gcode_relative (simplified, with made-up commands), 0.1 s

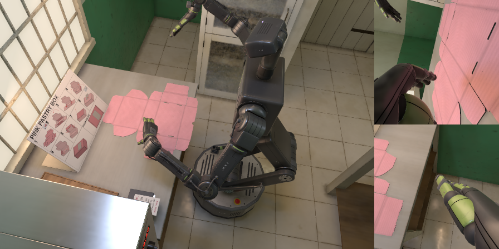R 433 -398 1036, -30 48 -82, 91 -11 -40, 28, tips 56 104 74, 26 140 101, 5 153 102, -17 142 101, -40 123 85. L 515 180 874, 61 -23 -76, 15 97 -17, 96, tips 15 12 123, 21 -106 124, 4 -106 125, -13 -107 122, -28 -104 102. Base. Camera 196 890 2075, 8 -56 -83, -98 -21 4

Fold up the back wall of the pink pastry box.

T1 G91 G1 X4.8 Y7.0 Z-4.5 A2.9 B2.5 C-1.4 S28.1
T1 M100 (index) 0.3 1.2 -1.4
T2 G91 G1 X0.4 Y-0.1 Z-4.6
